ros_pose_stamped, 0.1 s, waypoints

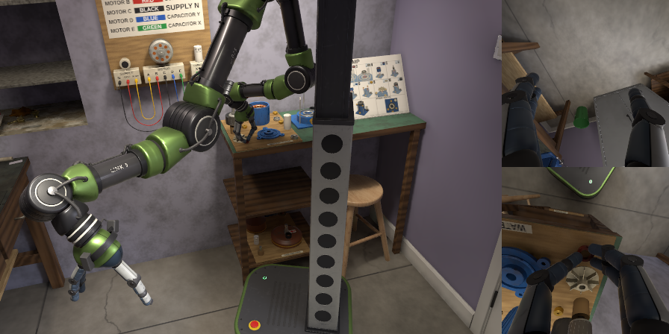R 250 -346 48, 0 0 -100, 77 64 1, 9, tips 0 -13 145, 12 13 146, -12 13 147. L 298 724 208, 0 0 -100, -100 0 0, 126, tips 0 75 145, 12 -74 147, -12 -74 147. Base. Camera -110 1235 806, 19 -85 -49, -98 -19 -5
right_pose: {position: {x: 0.2505, y: -0.3464, z: 0.0484}, orientation: {x: 0.422, y: 0.906, z: 0.003, w: 0.001}}
right_gripper: {position: 0.0089}
right_thumb: {thumb_x: 0.0000, thumb_y: -0.0128, thumb_z: 0.1446}
right_index: {index_x: 0.0115, index_y: 0.0129, index_z: 0.1464}
right_middle: {middle_x: -0.0115, middle_y: 0.0135, middle_z: 0.1466}
left_pose: {position: {x: 0.2977, y: 0.7238, z: 0.2085}, orientation: {x: 0.707, y: -0.707, z: 0.000, w: 0.001}}
left_gripper: {position: 0.1261}
left_thumb: {thumb_x: 0.0000, thumb_y: 0.0752, thumb_z: 0.1454}
left_index: {index_x: 0.0115, index_y: -0.0741, index_z: 0.1465}
left_middle: {middle_x: -0.0115, middle_y: -0.0741, middle_z: 0.1465}
base: {forward: 0.0000, left: 0.0000, turn_left: 0.000}

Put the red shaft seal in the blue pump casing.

right_pose: {position: {x: 0.1951, y: -0.4139, z: 0.0994}, orientation: {x: 0.424, y: 0.906, z: -0.002, w: -0.001}}
right_gripper: {position: 0.0000}
right_thumb: {thumb_x: 0.0000, thumb_y: -0.0039, thumb_z: 0.1406}
right_index: {index_x: 0.0115, index_y: 0.0059, index_z: 0.1434}
right_middle: {middle_x: -0.0115, middle_y: 0.0060, middle_z: 0.1438}
left_pose: {position: {x: 0.2978, y: 0.7239, z: 0.2085}, orientation: {x: 0.707, y: -0.707, z: 0.000, w: 0.001}}
base: {forward: 0.0002, left: 0.0002, turn_left: 0.001}
